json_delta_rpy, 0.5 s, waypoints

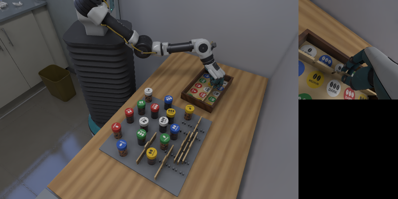R 667 -262 63, 0 -2 -100, 84 -55 1, 4, tips 15 38 125, 25 56 127, 6 57 126, -10 43 56, -22 42 51. Base. Camera 406 -1070 757, -8 69 -72, 99 11 0

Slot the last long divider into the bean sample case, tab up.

{"arm": {"position": {"x": -17.1, "y": -43.3, "z": 43.7}, "rotation": {"roll": 0.4, "pitch": 0.0, "yaw": 0.7}, "grip": 0.14, "thumb": {"thumb_x": 0.0, "thumb_y": -5.6, "thumb_z": -0.9}, "index": {"index_x": -1.2, "index_y": 6.1, "index_z": -1.2}, "middle": {"middle_x": 0.0, "middle_y": 3.8, "middle_z": -0.3}, "ring": {"ring_x": 0.2, "ring_y": -2.3, "ring_z": 6.0}, "little": {"little_x": 0.7, "little_y": -2.4, "little_z": 6.4}}, "base": {"forward": -0.1, "left": -0.2, "turn_left": 0.0}}
